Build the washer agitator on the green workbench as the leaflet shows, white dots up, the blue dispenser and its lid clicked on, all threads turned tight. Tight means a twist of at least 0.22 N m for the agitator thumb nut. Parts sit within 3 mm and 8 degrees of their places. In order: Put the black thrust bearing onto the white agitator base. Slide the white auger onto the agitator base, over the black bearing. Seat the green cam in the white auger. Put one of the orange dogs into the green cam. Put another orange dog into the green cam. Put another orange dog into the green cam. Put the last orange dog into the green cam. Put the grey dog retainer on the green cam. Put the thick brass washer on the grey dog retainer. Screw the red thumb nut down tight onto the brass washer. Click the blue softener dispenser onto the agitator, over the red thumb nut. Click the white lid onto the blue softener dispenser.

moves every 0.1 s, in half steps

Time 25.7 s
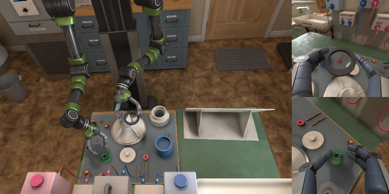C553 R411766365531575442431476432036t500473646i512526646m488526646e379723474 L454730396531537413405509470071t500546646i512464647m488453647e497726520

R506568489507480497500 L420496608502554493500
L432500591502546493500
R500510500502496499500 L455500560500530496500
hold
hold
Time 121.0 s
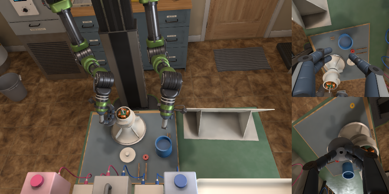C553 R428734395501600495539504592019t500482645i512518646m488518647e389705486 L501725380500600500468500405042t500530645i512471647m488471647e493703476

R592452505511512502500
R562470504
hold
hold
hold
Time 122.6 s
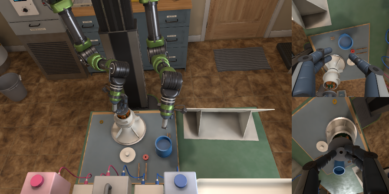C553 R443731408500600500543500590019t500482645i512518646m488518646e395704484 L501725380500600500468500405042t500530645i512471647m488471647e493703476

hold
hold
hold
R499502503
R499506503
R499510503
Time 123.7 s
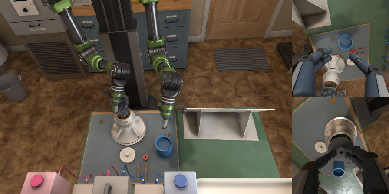C553 R443735408500600500543500590019t500482645i512518646m488518646e395704485 L501725380500600500468500405042t500530645i512471647m488471647e493703476

R499514503
R499514503
R499514503501500502500
R497514503
R497512503
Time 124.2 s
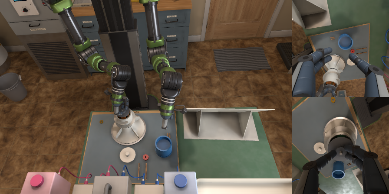C553 R443737409500600501543500590019t500482645i512518646m488518646e394704486 L501725380500600500468500405042t500530645i512471647m488471647e493703476

R498512501498500501500
R498512501
hold
hold
hold
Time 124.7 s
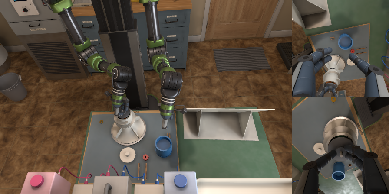C553 R443740408499600500543500590019t500482645i512518646m488518646e394704486 L501725380500600500468500405042t500530645i512471647m488471647e493703476

hold
hold
R497500503
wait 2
Rt500504499i500497499m500497499
Rt500501500i500500501m500500501
Rt500498500i500502500m500501500
Rt500497500i500503500m500503500
Rt500497500i500504500m500503500
Ri500503500m500503500
Rt500497500i500503500m500503500
hold
R499492503i500502500m500502500
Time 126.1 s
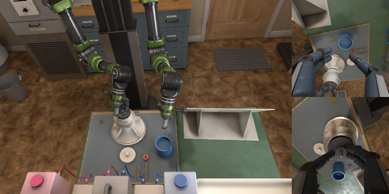C553 R443740409499600500543500590028t500477645i512522646m488522646e394705486 L501725380500600500468500405042t500530645i512471647m488471647e493703476

R499476503
R499456503t500499500
R498440501
R498444501
R499462503t500499501m500500501
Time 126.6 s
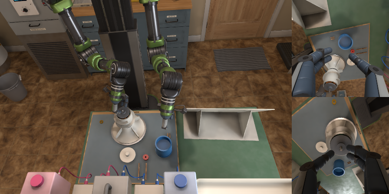C553 R443731409499600500543500590030t500476645i512523646m488523646e395704485 L501725380500600500468500405042t500530645i512471647m488471647e493703476

hold
hold
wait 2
Ri500501501m500501500
Rt500493502i500507503m500508502
Rt500476504i500523505m500524504
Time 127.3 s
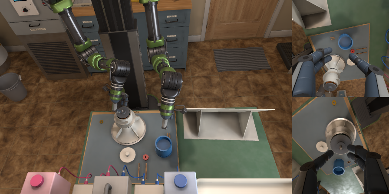C553 R443730409499600500543500590039t500472647i512528648m488527648e396704484 L501725380500600500468500405042t500530645i512471647m488471647e493703476

Rt500463502i500537502m500535502
Rt500462498i500538498m500542497
Rt500471496i500530496
Ri500517496
hold
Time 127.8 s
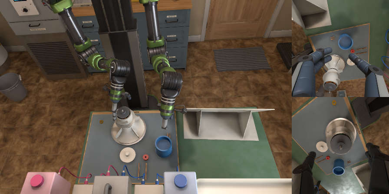C553 R443730409499600500543500590126t500426646i512573647m488572647e396704484 L501725380500600500468500405042t500530645i512471647m488471647e493703476

hold
R472508511496510495500t500504500i500497500m500496500
R442518522495520491500t500512500i500488500m500488500
R412534532491532488500i500488500m500488500
R394548541493540488500t500510499i500490499m500489499
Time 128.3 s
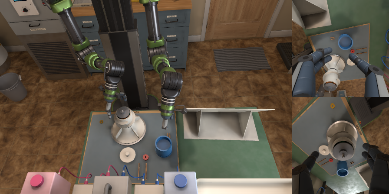C553 R434733412504600497553501585108t500436646i512562647m488561647e390706489 L502725380500600500468500405042t500530645i512471647m488471647e493703476

R386568542494546490500t500510499i500490499m500489499
R388584543497548493500t500511500i500489500m500488500
R397600538501550497500t500512500i500488500m500487500
R408612534504548500500t500512499i500487498m500487495
R418622532506548504500t500511494i500488493m500487490
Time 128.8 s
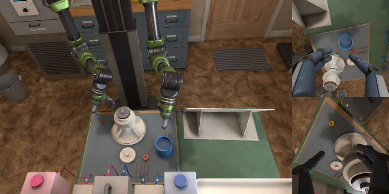C553 R415749418506600494576499565077t500451645i512547646m488544645e378708504 L501725380500600500468500405042t500530645i512471647m488471647e493702476

R425628529507546506500t500512488i500487487m500487485
R433622526507542508500t500513486i500488487m500489489
R438614524507538508500t500512489i500489491m500490494
R448598520505532509500t500510494i500492496m500497498
R457582517505526507500t500503498i500498498m500496499
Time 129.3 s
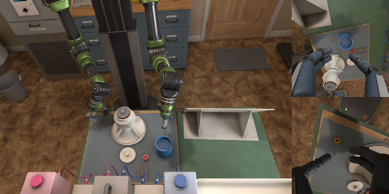C553 R400775424500600499592500539039t500471630i512527631m488527631e376707507 L501725380500600500468500405042t500530645i512471647m488471647e493702476

R471552513502518506500t500501499i500499499m500499499
R484526508t500502499i500498499m500497499
Rt500502500i500498500m500499500
Rt500502500i500499500m500499500
Rt500504499i500497500m500497500
Rt500501500i500499500m500499500
Rm500500501
